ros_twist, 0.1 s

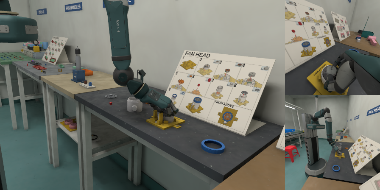R 634 -100 32, 44 36 -82, 64 -77 1, 15, tips 17 25 107, 17 67 108, 6 44 66. Base. Camera 321 -860 343, 26 93 -27, 97 -26 4

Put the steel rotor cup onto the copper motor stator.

twist: {linear: {x: 0.000, y: 0.000, z: 0.000}, angular: {x: 0.00, y: 0.00, z: 0.00}}
gripper: {position: 0.022}
thumb: {thumb_x: -0.008, thumb_y: -0.022, thumb_z: 0.011}
index: {index_x: -0.012, index_y: 0.025, index_z: 0.002}
middle: {middle_x: 0.000, middle_y: 0.000, middle_z: 0.000}
cmd_vel: {linear: {x: 0.000, y: 0.000}, angular: {z: 0.00}}
